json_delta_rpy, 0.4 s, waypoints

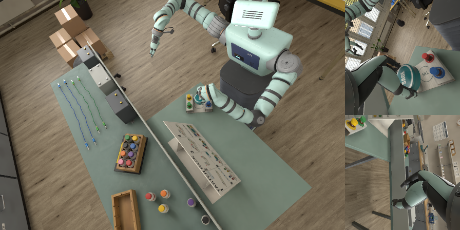R 459 -422 260, 20 -37 -91, 88 48 0, 25, tips 12 13 104, 13 65 105, 5 37 62. L 463 -34 144, 19 -8 -98, 43 90 1, 44, tips 13 0 105, 13 -76 106, 5 -38 53. Base. Camera 845 406 1092, -18 -45 -88, -72 67 -19

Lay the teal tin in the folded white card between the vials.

{"right": {"position": {"x": -0.3, "y": 0.2, "z": 0.2}, "thumb": {"thumb_x": 0.1, "thumb_y": -0.1, "thumb_z": 0.0}, "index": {"index_x": 0.0, "index_y": -0.2, "index_z": 0.0}, "middle": {"middle_x": 0.0, "middle_y": -0.1, "middle_z": -0.7}}, "left": {"position": {"x": -16.8, "y": -37.2, "z": -65.7}, "rotation": {"roll": -0.6, "pitch": -0.1, "yaw": -6.5}, "grip": 0.35, "thumb": {"thumb_x": 0.6, "thumb_y": -13.4, "thumb_z": 0.4}, "index": {"index_x": 0.0, "index_y": 11.9, "index_z": 0.8}, "middle": {"middle_x": 0.0, "middle_y": 0.0, "middle_z": -0.1}}, "base": {"forward": 0.0, "left": -0.1, "turn_left": 0.0}}
